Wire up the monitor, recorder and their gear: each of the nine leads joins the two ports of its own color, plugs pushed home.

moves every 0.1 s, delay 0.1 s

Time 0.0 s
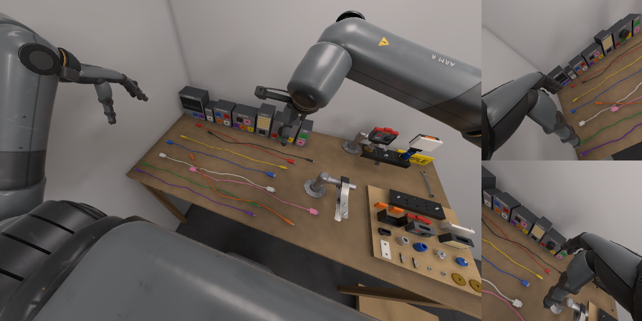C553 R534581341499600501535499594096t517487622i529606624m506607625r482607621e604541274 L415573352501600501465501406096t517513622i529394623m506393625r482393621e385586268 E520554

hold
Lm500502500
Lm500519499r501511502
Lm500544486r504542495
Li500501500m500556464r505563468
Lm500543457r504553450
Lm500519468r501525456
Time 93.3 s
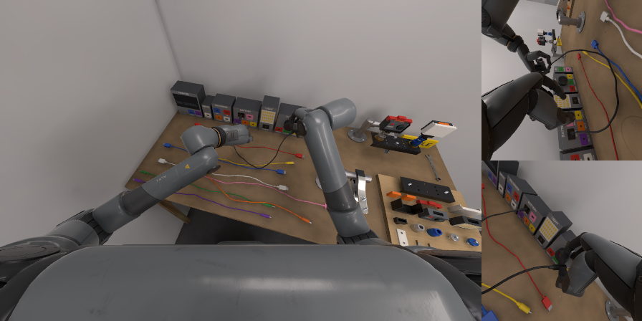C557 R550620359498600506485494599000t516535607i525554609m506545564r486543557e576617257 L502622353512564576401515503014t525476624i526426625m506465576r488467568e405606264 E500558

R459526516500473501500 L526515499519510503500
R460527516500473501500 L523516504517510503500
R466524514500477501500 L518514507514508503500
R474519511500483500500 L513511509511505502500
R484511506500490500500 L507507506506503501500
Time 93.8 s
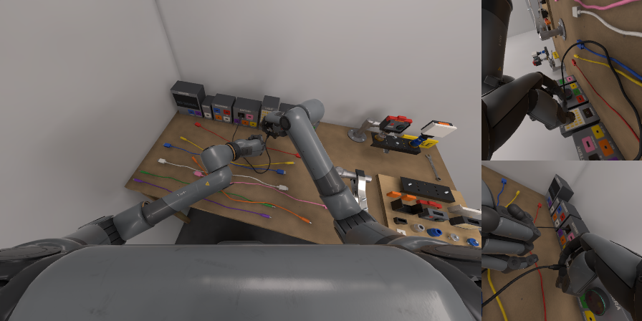C557 R528633367495600503439494579000t516535607i525554609m506545564r486543557e575613267 L516628353523536590403504523014t525476624i526426625m506465576r488467568e412611262 E500558

R493505502500495501500 L503502502503502500500
hold
R500500500 L500500500
hold
hold
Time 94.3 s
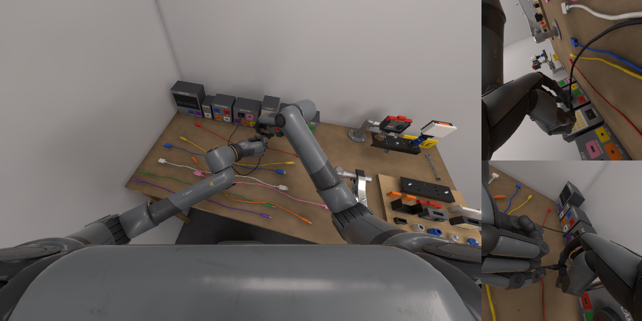C557 R524636369494600503431494572000t516535607i525554609m506545564r486543557e574612271 L518630355526531592404501526014t525476624i526426625m506465576r488467568e414612263 E500558

hold
hold
L503501502502500499500
L507504505504500499500
L510505509504500499500
L510505512504500499500
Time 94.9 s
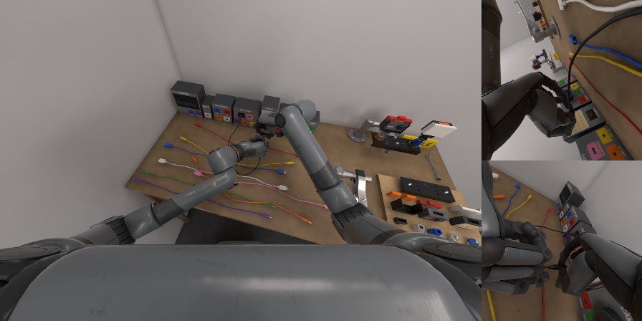C557 R524636369494600503431494572000t516535607i525554609m506545564r486543557e574612271 L520631356526527593404501526014t525476624i526426625m506465576r488467568e416613263 E500558

L507504509
L503502505
hold
hold
hold
hold
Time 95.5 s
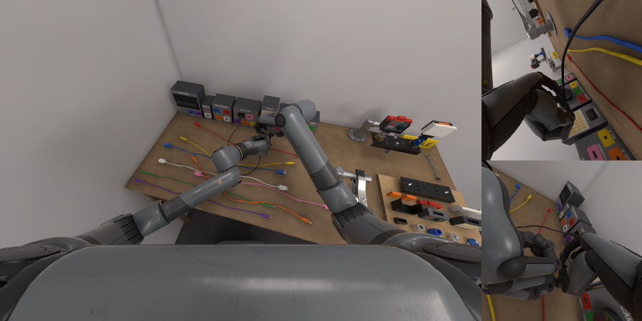C557 R524636369494600503431494572000t516535607i525554609m506545564r486543557e574612271 L522632360526524593404501527013t525476624i526426625m506465576r488467568e421614264 E500558

Lt499485500i499507501
Lt501479497i499516496
Li499516496
Li499516495
Lt501492498i499515494
Lt501488496
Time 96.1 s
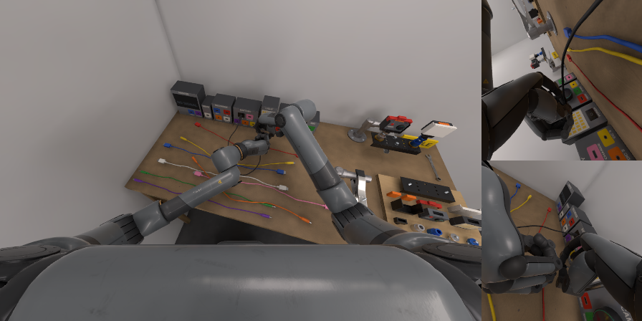C557 R524636369494600502431494572000t516535607i525554609m506545564r486543557e574612271 L522632360526524593404501526000t525460623i525440622m506465576r488467568e421614264 E500558

Lt501483494i499513494
Lt501478490
Lt501475488
Lt501473487i499513494
Rt504510496i499489493 Lt502472485
